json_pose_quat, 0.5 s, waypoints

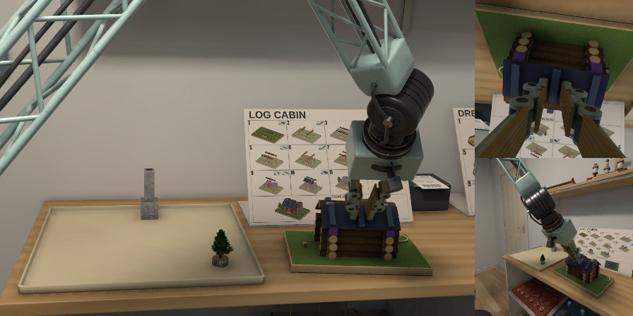R 463 -748 948, 64 -12 -76, 18 98 -1, 21. Base. Camera -664 -278 1355, 95 -17 -25, -17 -98 3
{"arm": {"position": [0.463, -0.748, 0.948], "rotation": [0.345, 0.082, 0.934, -0.036], "gripper": 0.021}, "base": [0.000, 0.000, 0.000]}

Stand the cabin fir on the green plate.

{"arm": {"position": [0.449, -0.716, 0.969], "rotation": [0.324, 0.108, 0.940, -0.021], "gripper": 0.046}}
